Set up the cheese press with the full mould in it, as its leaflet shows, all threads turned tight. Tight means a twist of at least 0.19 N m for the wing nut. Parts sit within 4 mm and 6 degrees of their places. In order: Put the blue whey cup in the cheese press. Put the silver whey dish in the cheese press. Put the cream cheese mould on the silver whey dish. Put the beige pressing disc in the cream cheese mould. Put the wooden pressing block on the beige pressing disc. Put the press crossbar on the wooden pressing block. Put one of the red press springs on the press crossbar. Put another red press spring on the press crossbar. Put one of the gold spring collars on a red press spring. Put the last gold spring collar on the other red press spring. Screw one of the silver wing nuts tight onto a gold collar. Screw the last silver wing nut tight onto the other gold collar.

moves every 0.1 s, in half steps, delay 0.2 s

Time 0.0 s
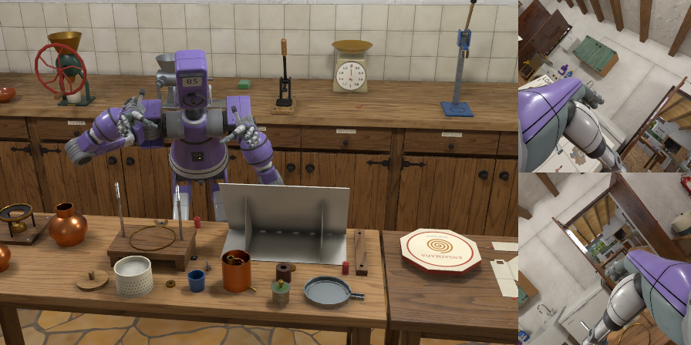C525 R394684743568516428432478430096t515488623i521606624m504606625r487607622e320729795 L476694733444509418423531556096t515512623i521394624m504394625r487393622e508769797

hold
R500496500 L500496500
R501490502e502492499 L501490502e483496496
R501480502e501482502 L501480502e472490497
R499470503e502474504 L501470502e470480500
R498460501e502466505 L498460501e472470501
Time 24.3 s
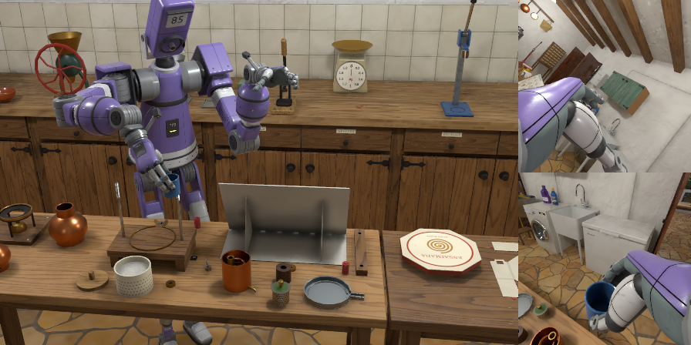C525 R433680626550587504509500400045t515515624i524574626m506574625r490543555e351651695 L509631691480509403408531522096t515512623i521394624m504394625r487393622e483707763

B502538453
B503540451
B503540450
B503540450
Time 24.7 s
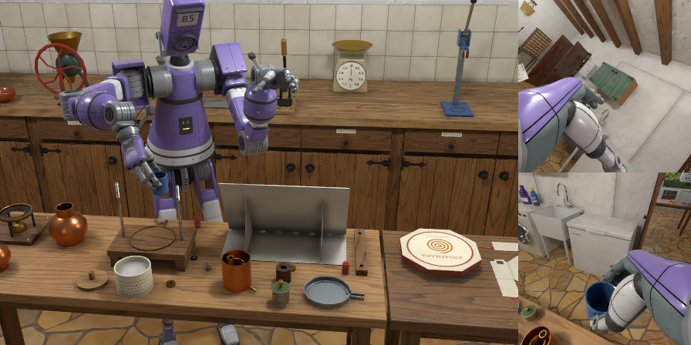C525 R423680631550587497495499400045t515515624i524574626m506574625r490543555e352651714 L508631684465509407412531536096t515512623i521394624m504394625r487393622e494707759

B503541449
B503541449
B502542449
B502543448
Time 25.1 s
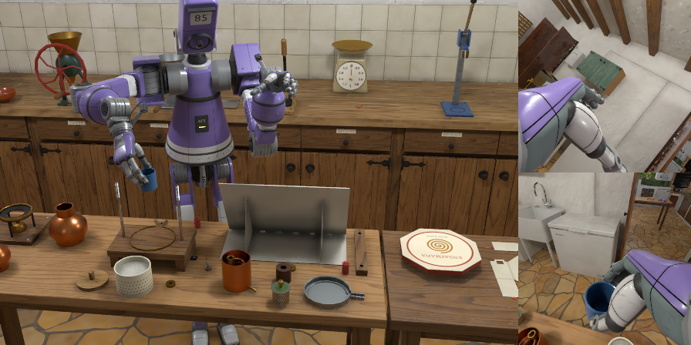C525 R415680636549587490482499402045t515515624i524574626m506574625r490543555e355651726 L506631678454509412417531547096t515512623i521394624m504394625r487393622e501707755

B503542448
B503542447
B503543447
B503542448
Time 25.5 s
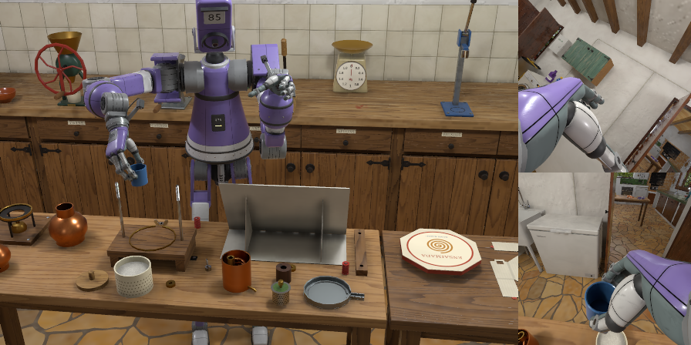C525 R407680644547587483467499406045t515515624i524574626m506574625r490543555e361651741 L503631672441509420425531559096t515512623i521394624m504394625r487393622e509707748

B503542448
B503542448
B503541450
R499500498 B503541450
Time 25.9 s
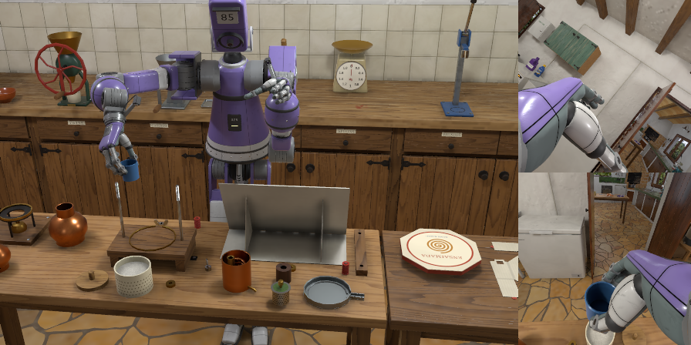C525 R400680653544587476453499412045t515515624i524574626m506574625r490543555e369651756 L499631666429509430435531569096t515512623i521394624m504394625r487393622e517707741

B502539451
B502539452
B502537453
B502536455
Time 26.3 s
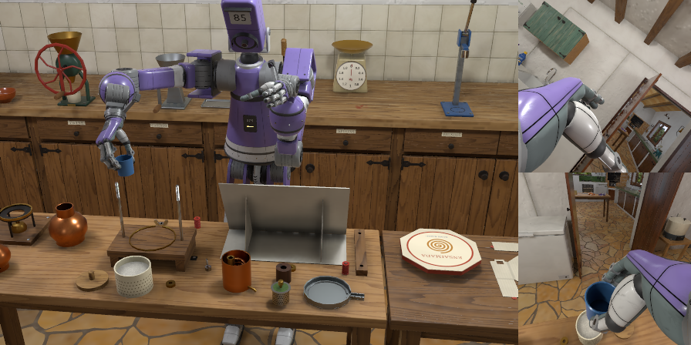C525 R394680663539587470440499420045t515515624i524574626m506574625r490543555e381651772 L494631660419509442447531579096t515512623i521394624m504394625r487393622e524707730

B502535456
B502535458
B502533460
B502531462
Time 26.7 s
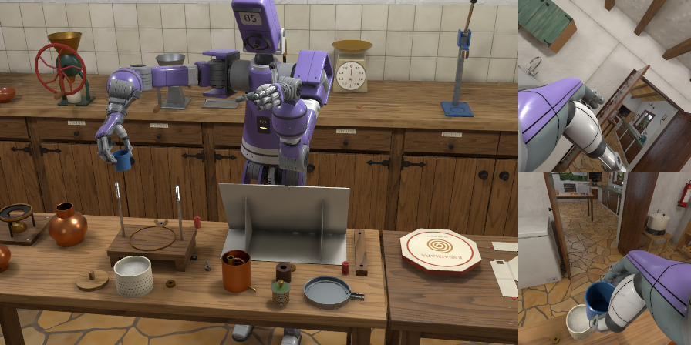C525 R391680671536587465431500427045t515515624i524574626m506574625r490543555e389651779 L489631657413509451456531584096t515512623i521394624m504394625r487393622e527707724

B502529464
B502528465
B501525468
B501523471
